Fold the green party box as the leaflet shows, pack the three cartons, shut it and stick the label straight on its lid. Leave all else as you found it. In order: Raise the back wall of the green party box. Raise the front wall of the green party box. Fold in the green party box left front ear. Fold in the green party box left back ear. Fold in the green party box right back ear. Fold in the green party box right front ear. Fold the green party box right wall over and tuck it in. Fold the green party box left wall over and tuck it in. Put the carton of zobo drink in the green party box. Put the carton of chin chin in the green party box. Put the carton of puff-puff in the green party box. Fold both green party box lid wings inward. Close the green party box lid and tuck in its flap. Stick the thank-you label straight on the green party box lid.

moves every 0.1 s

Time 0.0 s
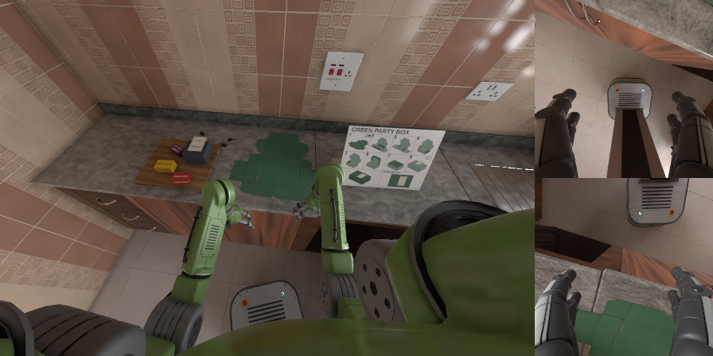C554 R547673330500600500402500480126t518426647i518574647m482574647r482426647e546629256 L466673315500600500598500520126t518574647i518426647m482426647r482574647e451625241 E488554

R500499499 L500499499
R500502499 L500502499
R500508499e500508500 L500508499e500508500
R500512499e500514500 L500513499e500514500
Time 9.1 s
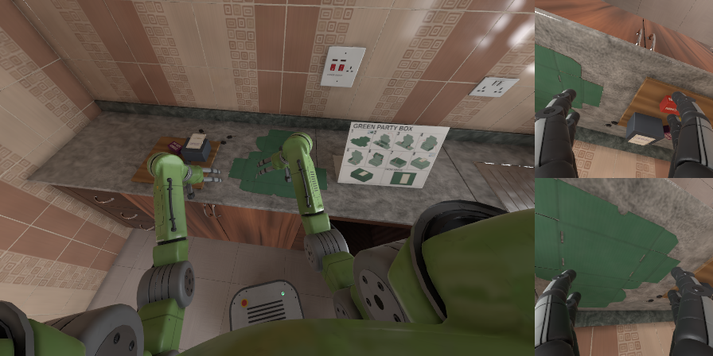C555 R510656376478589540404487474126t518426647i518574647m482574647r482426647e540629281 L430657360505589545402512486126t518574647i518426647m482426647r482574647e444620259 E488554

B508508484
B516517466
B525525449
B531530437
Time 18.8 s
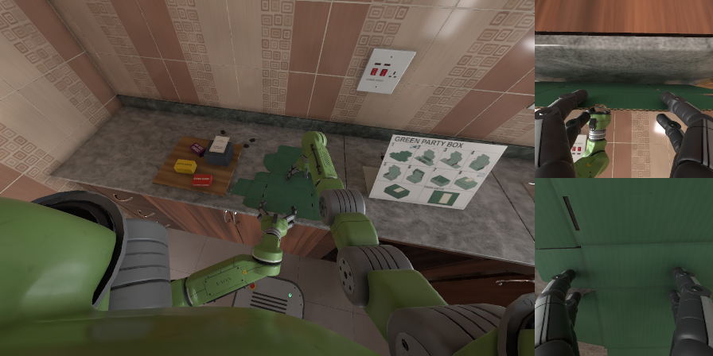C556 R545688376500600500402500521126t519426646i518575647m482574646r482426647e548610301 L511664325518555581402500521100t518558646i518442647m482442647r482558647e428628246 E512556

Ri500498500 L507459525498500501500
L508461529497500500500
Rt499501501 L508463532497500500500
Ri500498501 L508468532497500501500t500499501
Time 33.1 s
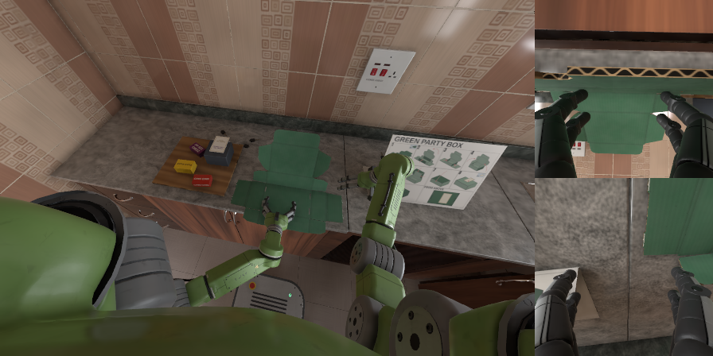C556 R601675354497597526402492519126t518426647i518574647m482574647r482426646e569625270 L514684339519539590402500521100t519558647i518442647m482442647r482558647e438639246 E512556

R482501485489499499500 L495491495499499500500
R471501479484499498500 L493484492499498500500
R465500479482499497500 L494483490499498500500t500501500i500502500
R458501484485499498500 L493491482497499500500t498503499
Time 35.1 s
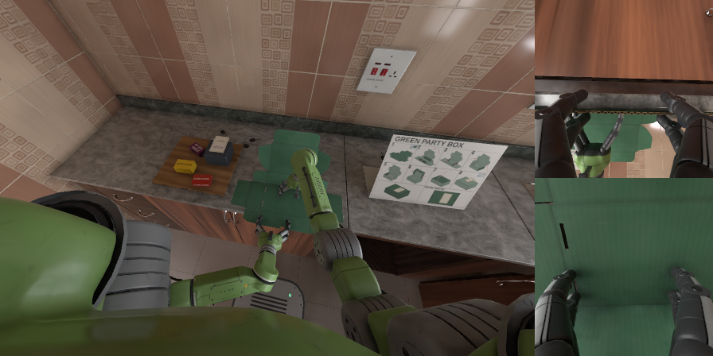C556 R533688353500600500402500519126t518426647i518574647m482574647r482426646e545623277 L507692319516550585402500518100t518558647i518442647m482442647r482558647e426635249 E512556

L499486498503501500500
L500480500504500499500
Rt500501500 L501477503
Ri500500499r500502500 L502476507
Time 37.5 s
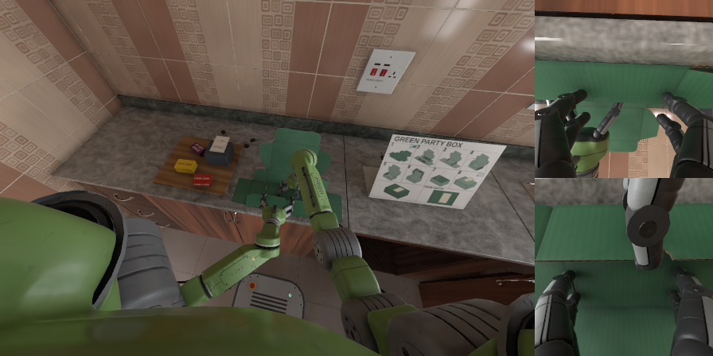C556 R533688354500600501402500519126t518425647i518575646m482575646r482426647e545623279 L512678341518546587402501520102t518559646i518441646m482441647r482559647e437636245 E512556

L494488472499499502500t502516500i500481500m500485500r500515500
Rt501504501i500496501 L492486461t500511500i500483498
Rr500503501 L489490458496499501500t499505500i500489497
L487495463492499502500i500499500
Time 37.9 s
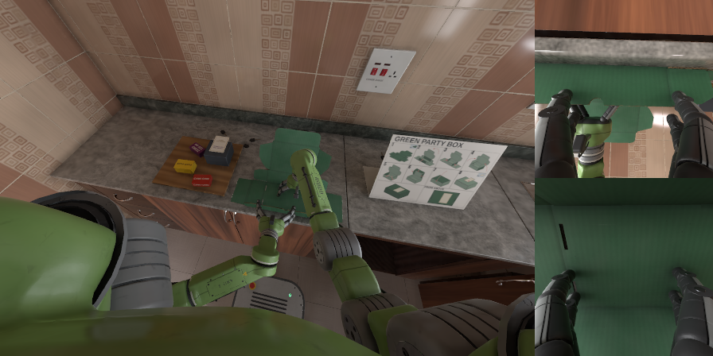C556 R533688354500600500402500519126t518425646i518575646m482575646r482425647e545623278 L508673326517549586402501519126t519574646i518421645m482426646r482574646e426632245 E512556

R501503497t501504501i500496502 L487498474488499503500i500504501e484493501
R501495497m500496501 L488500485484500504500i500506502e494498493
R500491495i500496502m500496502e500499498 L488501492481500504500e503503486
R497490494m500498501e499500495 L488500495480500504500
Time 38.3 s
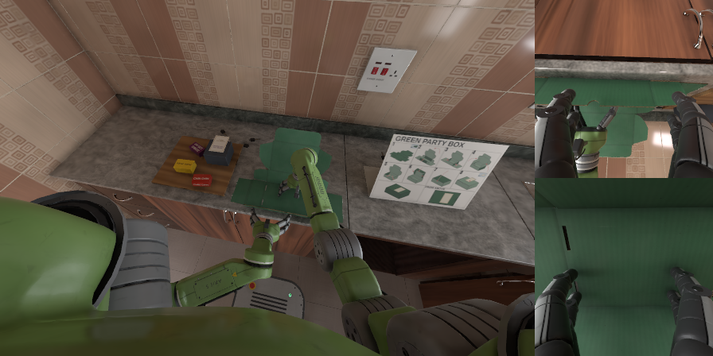C556 R533686352500600500402500519126t519429647i518572647m482572647r482428647e545622276 L502672318514566574402500519126t518574646i518426647m482426647r482574647e423630242 E512556

R491494487t499498500i500501500m500501500r500499500e499500497 L488499496480500504500e518503485
R484497480i500503499m500502499r500498499e496504485 L487499497480500504500
R479500474t499497499 L490500498484500503500
R476500471 L495499499
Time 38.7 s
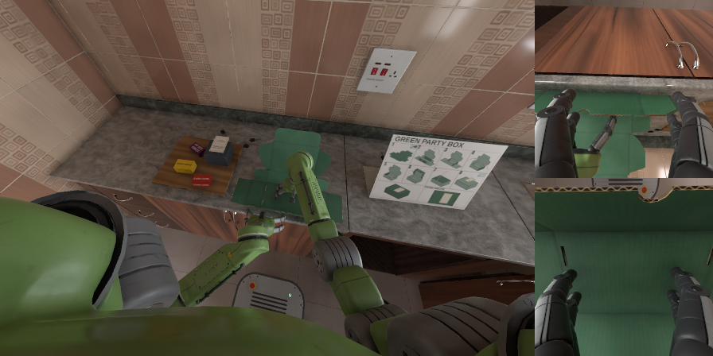C556 R527685346500600500402500519126t518427647i518573647m482573647r482427647e543625270 L497673317511583554402500519126t518574646i518426647m482426647r482574647e430631237 E512556

R480501476m500501500
R490500487
hold
hold
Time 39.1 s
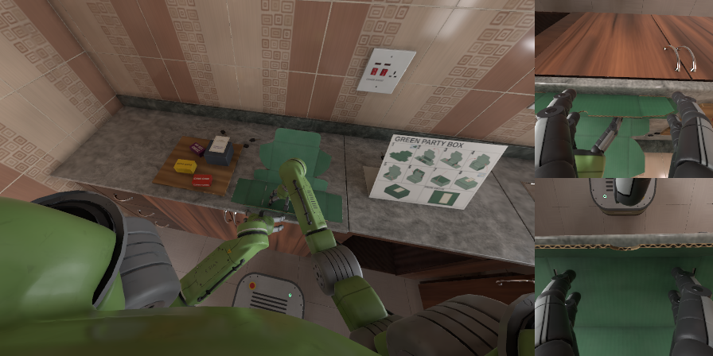C556 R522685340500600500402500519126t518426646i518574647m482574647r482426646e543626265 L497673317510585552402500519126t518574646i518426647m482426647r482574647e431631237 E512556

hold
R500500499
hold
hold
R500499498
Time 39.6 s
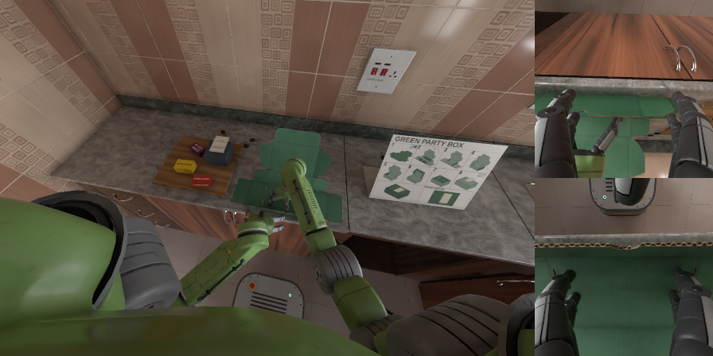C556 R522685340500600500402500519126t518426646i518574647m482574647r482426646e542625265 L497673317510585552402500519126t518574646i518426647m482426647r482574647e431631237 E512556

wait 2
R500500499
hold
R500500500
R501499502 B498500500
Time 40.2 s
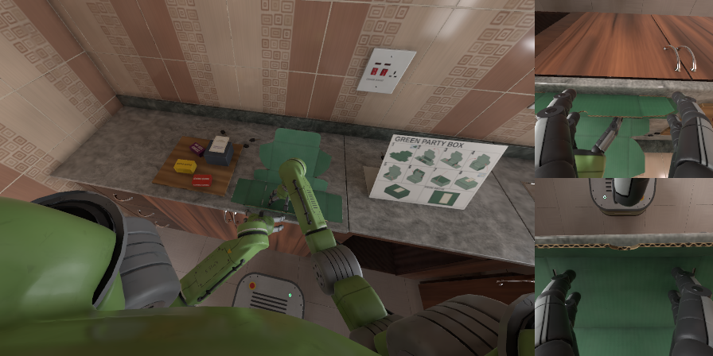C556 R522685340500600500402500519126t518426646i518574647m482574647r482426646e542625265 L497673317510585552402500519126t518574646i518426647m482426647r482574647e431631237 E512556

R502499503 B496500500
R502499504 B493500500
R502499505 B492500501
R502499508 B490500501
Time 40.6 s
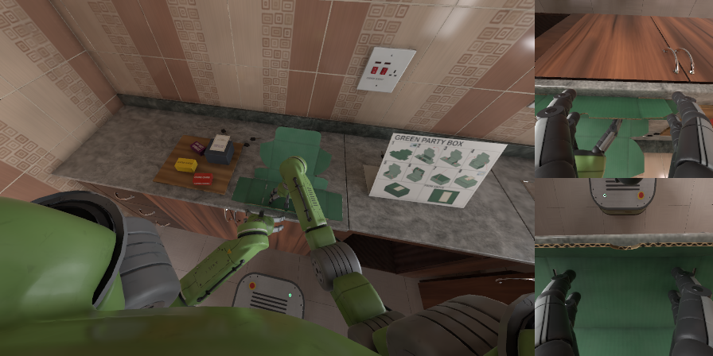C556 R522685342500600500402500519126t518426646i518574647m482574647r482426646e542625267 L497673316510585552402500519126t518574646i518426647m482426647r482574647e431631237 E512556

R503499509 B489500501
R503500511 B488500500
R503499512 B487500500
R504499513 B486500501
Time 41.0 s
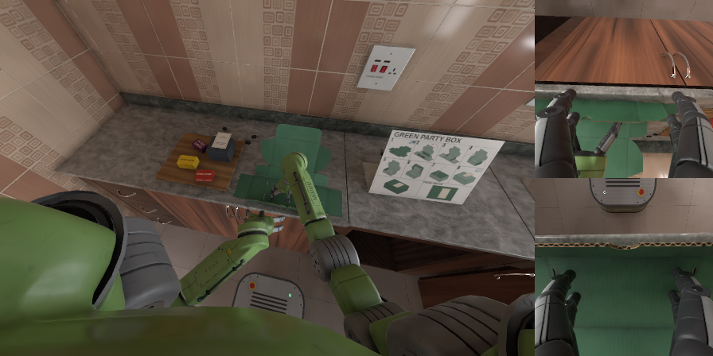C556 R524686347500600500402500519126t518426646i518574647m482574647r482426646e542624272 L497673317510585552402500519126t518574646i518426647m482426647r482574647e431631237 E512556

R504499514 B484500501
R504499514 B484500501
R504499514 B483500500
R505499515 B483500501
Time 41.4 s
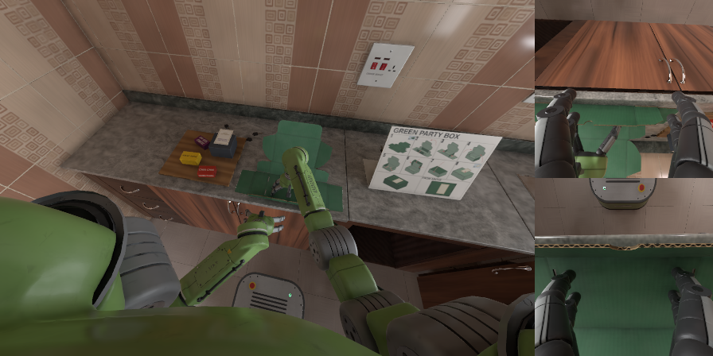C556 R525685353500600500402500519126t518426646i518574647m482574647r482426646e542622278 L497673317510585552402500519126t518574646i518426647m482426647r482574647e431631237 E512556

R505499516 B482500501
R505500516 B483500501
R504500516 B483500501
R504499515501501500500 B483500501
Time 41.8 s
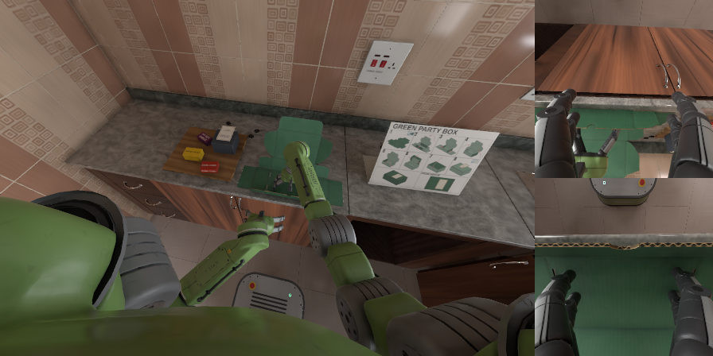C556 R527686360500600499402500519126t518426646i518574647m482574647r482426646e542619285 L497673317510585552402500519126t518574646i518426647m482426647r482574647e431631237 E512556

R504499515 B483500501
R504498513 B484500500
R504498513 B485500500
R504499512 B486500501
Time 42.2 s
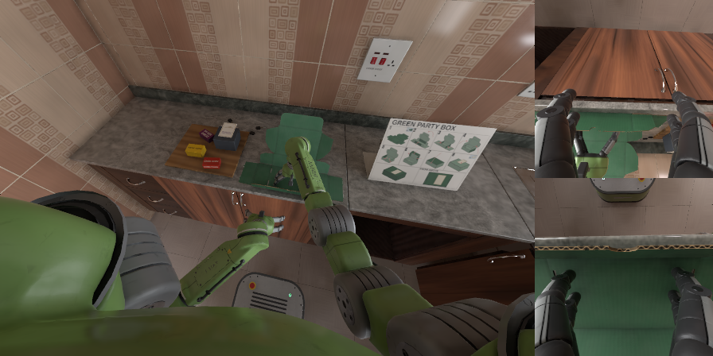C556 R528685367500600500402500520126t518426646i518574647m482574647r482426646e542616291 L497673317510585552402500519126t518574646i518426647m482426647r482574647e431631237 E512556

R504499512 B488500501
R503500510 B489500501
R503500508 B490500500
R502500506 B492500500
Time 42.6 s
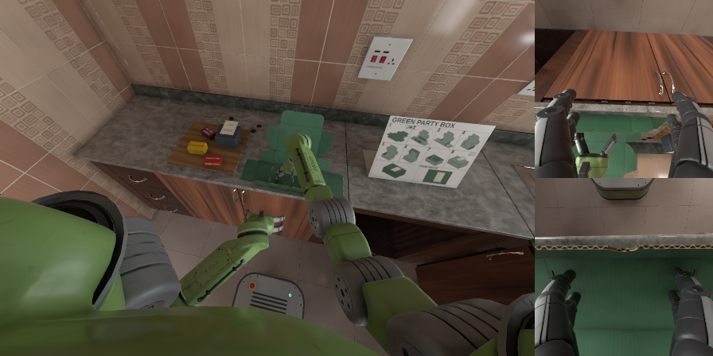C556 R530686371500600500402500520126t518426646i518574647m482574647r482426646e542613295 L497673317510585552402500519126t518574646i518426647m482426647r482574647e431631237 E512556

R502498505 B494500500
R502499504 B495500501
hold
hold
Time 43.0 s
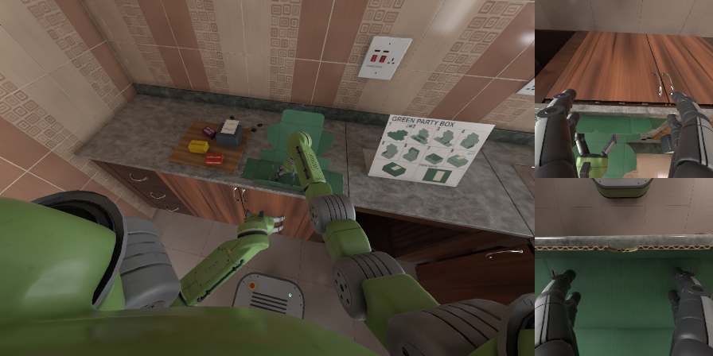C556 R530685372500600500402500520126t518426646i518574647m482574647r482426646e542612297 L497673317510585552402500519126t518574646i518426647m482426647r482574647e431631237 E512556

hold
hold
hold
R500499499
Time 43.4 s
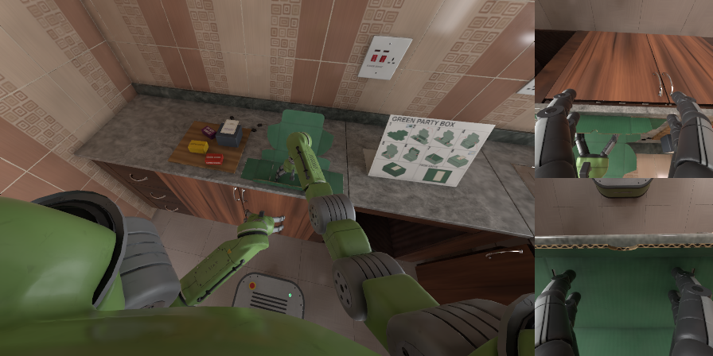C556 R530685372500600500402500520126t518426646i518574647m482574647r482426646e542612296 L497673316510585552402500519126t518574646i518426647m482426647r482574647e431631236 E512556

hold
hold
hold
R501500490
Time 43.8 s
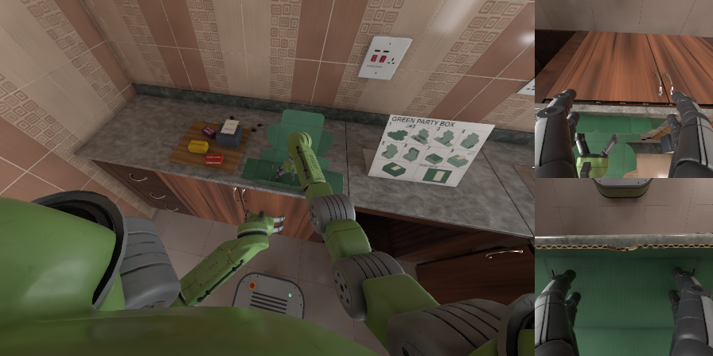C556 R530685372500600500402500520126t518426646i518574647m482574647r482426646e542612297 L497673316510585552402500519126t518574646i518426647m482426647r482574647e431631236 E512556

R500501481
R498501475
R497499475500501500500
R496500475
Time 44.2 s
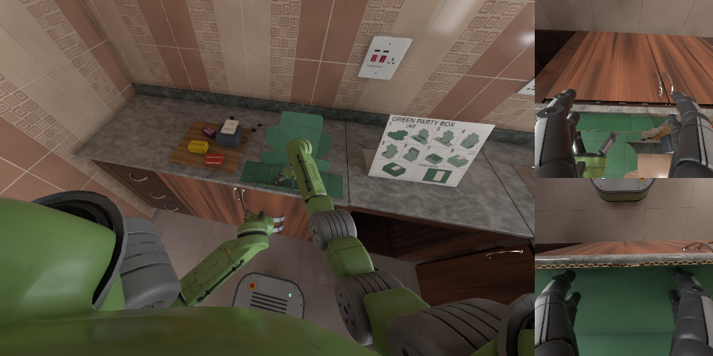C556 R529686363500600501402500521126t518426646i518574647m482574647r482426646e542617288 L497673316510585552402500519126t518574646i518426647m482426647r482574647e431631236 E512556

R495500476
R495500477
R495500477
R496500477
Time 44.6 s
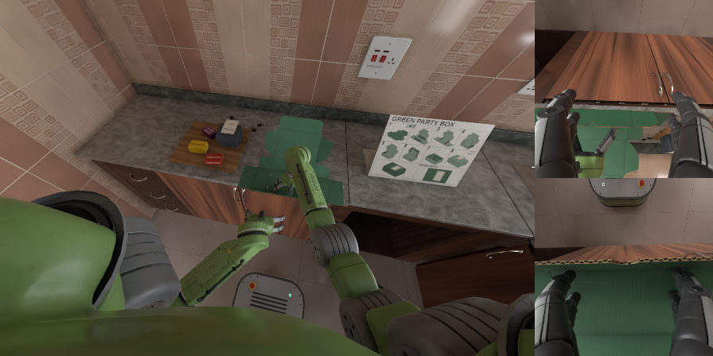C556 R527686354500600501402500521126t518426646i518574647m482574647r482426646e542621279 L497673317510585552402500519126t518574646i518426647m482426647r482574647e431631236 E512556

R496500478499501500500
R497500485
hold
Rt501500501
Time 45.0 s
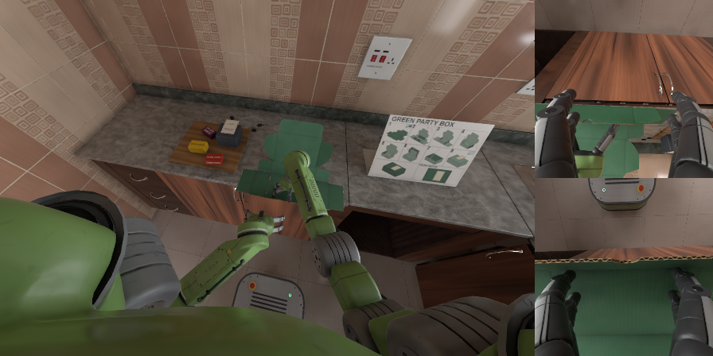C556 R526686349500600500402500522126t518426646i518574647m482574647r482426646e542623274 L497673317510585552402500519126t518574646i518426647m482426647r482574647e431631237 E512556

hold
hold
hold
hold
R501499499t499500499
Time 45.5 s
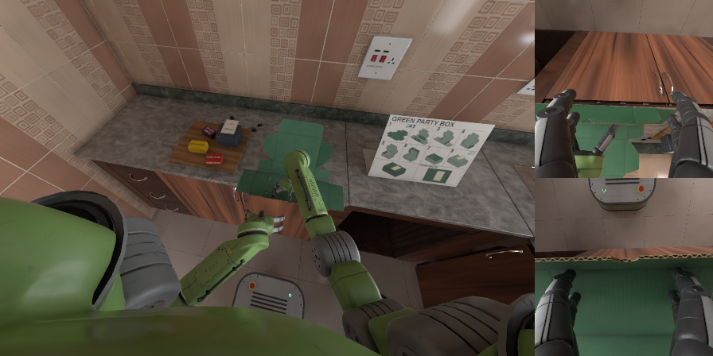C556 R526686349500600500402500522126t519426647i518574647m482574647r482426646e542622274 L497673317510585552402500519126t518574646i518426647m482426647r482574647e431631236 E512556

R501499499
hold
hold
R515496511 L495503509487500503500
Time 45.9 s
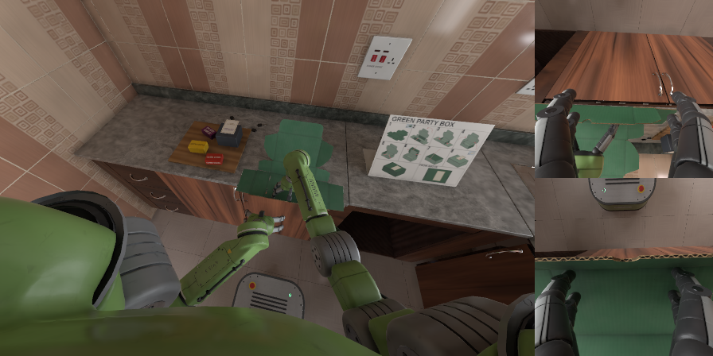C556 R526686349500600500402500522126t518426646i518574647m482574647r482426646e542622274 L497673317510585552402500519126t518574646i518426647m482426647r482574647e431631236 E512556

R529493523 L489507519473501506500
R534493528 L487508526466501507500
R530496524 L487508527466502507500
R521499517 L484507526467502507500
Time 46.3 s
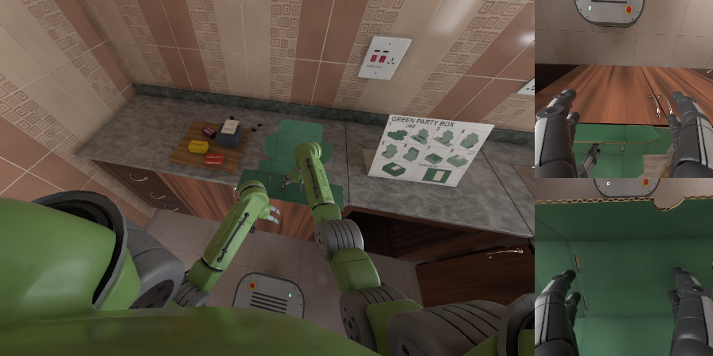C556 R537684359500600499402500522126t518426646i518574647m482574647r482426646e546619283 L492677325503599514402500520126t518574646i518426647m482426647r482574647e452631251 E512556

R512502509 L480506523468501507500
R504506502 L469507520477501505500
R502508500 L458509519488500503500
R501511499 L452511517494500502500
